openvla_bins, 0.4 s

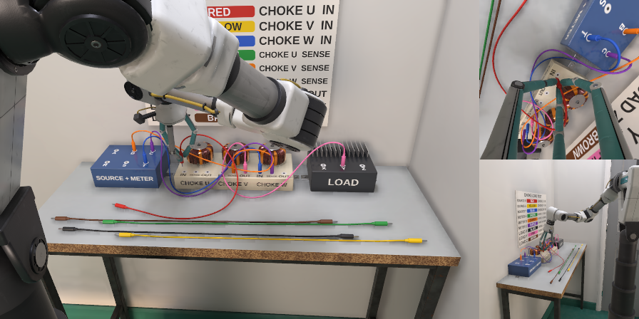R -168 -12 1053, 5 69 72, 7 -72 69, 6, tips 0 -11 199, 7 5 199, -7 5 199. Base. Camera 616, -3 -87 -50

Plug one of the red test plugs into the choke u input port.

128 128 134 128 128 129 0 128 127 128 127 128 128 129 128 127 128 128 128
